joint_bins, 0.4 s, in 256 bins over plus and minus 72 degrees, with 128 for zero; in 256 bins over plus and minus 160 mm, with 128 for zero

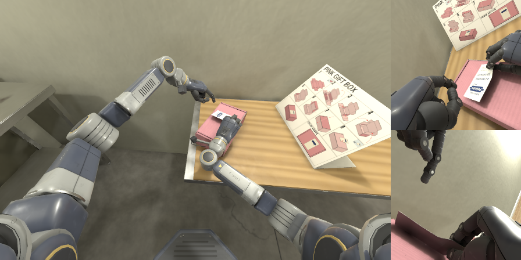R joints 23 27 -74 81 -74 -82 92, 593 -171 874, 73 -50 -47, 39 -26 88, 0, tips 15 42 124, 22 52 126, 4 53 125, -13 48 122, -27 49 110. L joints 10 78 -61 47 88 -66 -40, 649 -24 934, 5 -13 -99, -38 91 -14, 0, tips 33 -78 94, 28 -110 121, 5 -40 64, -10 -38 59, -22 -37 55. Torso joints 506. Base. Head 0 49. Camera 112 0 1365, 66 0 -75, 0 -100 0

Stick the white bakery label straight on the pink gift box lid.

128 128 128 128 128 128 128 1 128 128 128 128 128 128 128 128 128 128 128 128 128 128 128 128 128 128 128 128 128 128 0 128 128 128 128 128 128 128 128 128 128 128 128 128 128 128 128 128 128 128 128 128
